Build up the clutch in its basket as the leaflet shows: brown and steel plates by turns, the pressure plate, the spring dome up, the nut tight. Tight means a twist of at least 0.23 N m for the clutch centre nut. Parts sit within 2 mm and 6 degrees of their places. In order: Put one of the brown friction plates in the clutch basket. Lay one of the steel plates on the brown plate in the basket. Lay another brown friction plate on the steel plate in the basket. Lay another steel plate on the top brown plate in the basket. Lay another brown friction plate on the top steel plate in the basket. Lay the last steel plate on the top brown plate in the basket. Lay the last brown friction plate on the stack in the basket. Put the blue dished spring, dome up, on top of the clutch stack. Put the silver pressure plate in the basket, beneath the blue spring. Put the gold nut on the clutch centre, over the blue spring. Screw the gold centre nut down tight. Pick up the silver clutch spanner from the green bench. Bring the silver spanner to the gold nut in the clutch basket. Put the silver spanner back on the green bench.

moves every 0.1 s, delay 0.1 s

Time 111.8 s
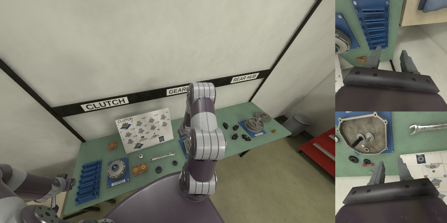C546 R535685369501597525406509468037e533563334 L366677290460588525409464481054e404560266

R558502494496515500500 L500499498
R559501494496514500500
R559502493496514501500
R558503493496513501500
R556506492496512501500
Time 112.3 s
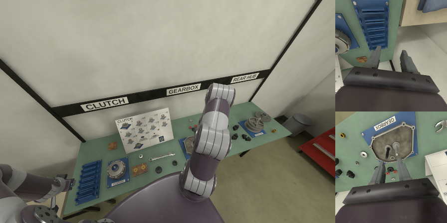C546 R565687367506599516401507493034e551565334 L365677290460588525409464481054e404560266

R553510490495512501500
R551515487495511501500
R548520486496510501500
R546523485497510502500
R546524485497509502500
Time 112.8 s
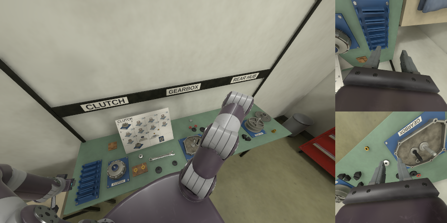C546 R595695360504600506401503515034e573577332 L365677290460588525409464481054e404560266

R543528486497507502500
R538532488497506502500
R528529491497504501500
R518522495498503500500
R508512497
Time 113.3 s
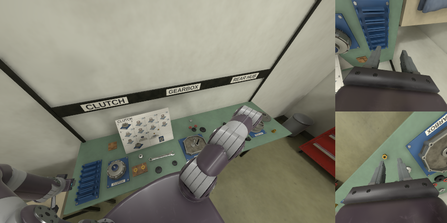C546 R613709355500600501403500525034e584592331 L365677290460588525409464481054e403560266

hold
R500499499
hold
hold
hold
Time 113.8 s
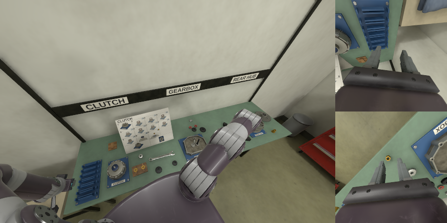C546 R615712354500600500404500527034e586596331 L365677290460588525409464481054e404560266

R499499500 L499500500
R498499500
hold
hold
hold
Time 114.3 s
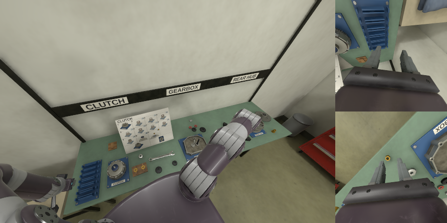C546 R615712354501600500404501527034e586596331 L365677290460588525409464481054e404560266

R501502499500503501500
R502505499500507501500
R503509499500511500500
R504513500500515499500
R505514500500517500500
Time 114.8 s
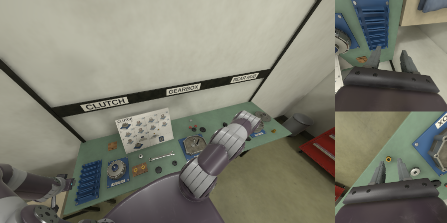C546 R616716354500600500409500541034e587600331 L365677290460588525409464481054e404560266

R505514500500516500500
R504514499500514500500
R503514499500511499500
R501513500501507499500
R500512500
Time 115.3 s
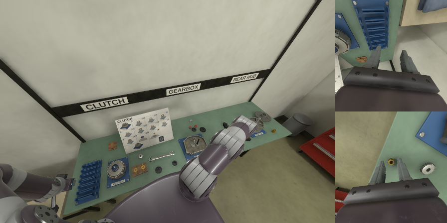C546 R618724354500600500420500561034e589607331 L365677290460588525409464481054e403560266

R500510499
R500507499
hold
hold
R499499499500500500466
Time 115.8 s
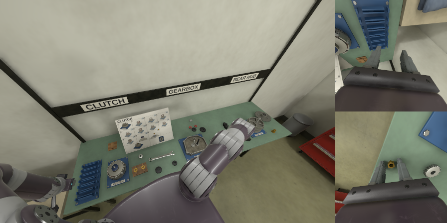C546 R619728355500600500421500561034e589612331 L365677290460588525409464481054e403560266

hold
hold
hold
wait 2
R499492499
R499484499
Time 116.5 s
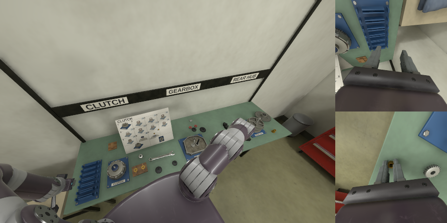C546 R618728355500600500421500561016e589612331 L365677290460588525409464481054e403560266

R496472500500498500500
R492462501500496500500
R486454503500494500500
R480451505499491501500
R472455507499489501500
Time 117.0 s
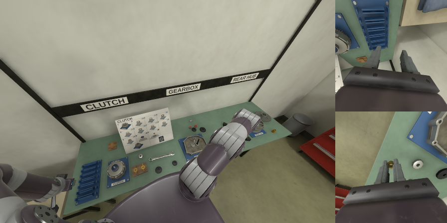C546 R614710356501600501417500556016e586596331 L365677290460588525409464481054e403560266

R465462508500487501500
R458469509500485501500
R453473511500483501500
R450476511500482501500
R449478510500481501500
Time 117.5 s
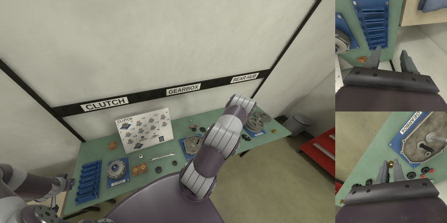C546 R591691362501600501404501528016e568574333 L365677290460588525409464481054e404560266

R449484508500481501500
R448490506500481501500
R449495503500480501500
R450497502500480501500
R451498502500481501500
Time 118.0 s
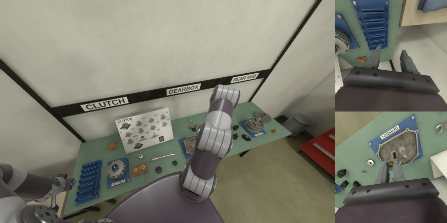C546 R564686366501600500400501493016e551567336 L365677290460588525409464481054e404560266

R452497502500481501500
R453497502500480501500
R454498501500480501500
R455499499500481501500
R455500496500481501500
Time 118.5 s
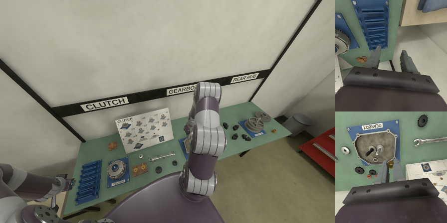C546 R539685368501600500409501459016e535565338 L365677290460588525409464481054e404560266

R456500492500480501500e471497502 Le501500500
R456501488500480501500
R457502487500481501500
R458502487500481501500
R458501487500480501500
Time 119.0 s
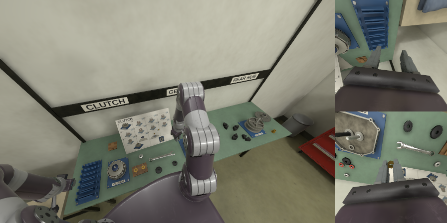C546 R516687363501600501429501430016e520565337 L365678290460588525409464481054e404561266

R458501487500480501500
R458502487499480501500
R459502488499481501500
R458502487500481501500
R458502486500480501500
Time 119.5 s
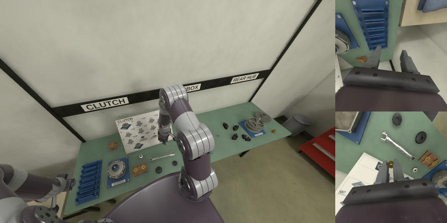C546 R495688357500600500455500411016e507565334 L365678290460588525409464481054e404561266

R458502484500480501500
R459503482500481501500
R459504480500481501500
R458504480499480501500
R456503479499480501500
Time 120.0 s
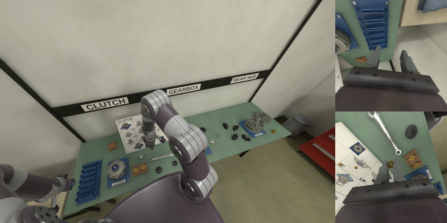C546 R473690348500600501489501401016e492568327 L365678290460588525409464481054e405561266

R455503479500481501500
R453504478500481501500
R452504477500481501500 L501499499
R450504477499481501500
R450504476499482501500
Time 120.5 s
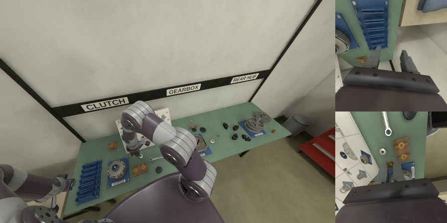C546 R448692337500600501524501403016e478573318 L365678290460588525409464481054e405561266

R450504476500483501500
R450505477500483501500
R450509478500484501500
R452512480500486501500
R462512485499490501500
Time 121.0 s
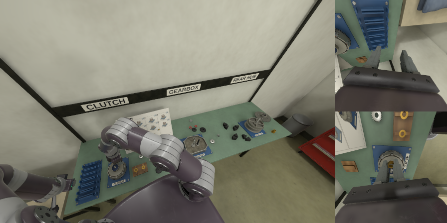C546 R418696324501600501554500416016e462588307 L366678290460588525409464481054e405560266

R473510490499489501500
R485506495500475502500
R495501498500460502500
R500499499499453501500
R501499499499451500500
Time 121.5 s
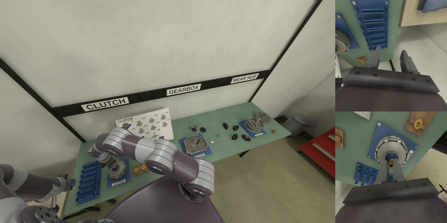C546 R410699322500600500586501449016e459594305 L366678290460588525409464481054e405560266

R501500500500451500500
R501499500500451500500
R501499499499452500500
R501499499499451501500
R501499500499451501500
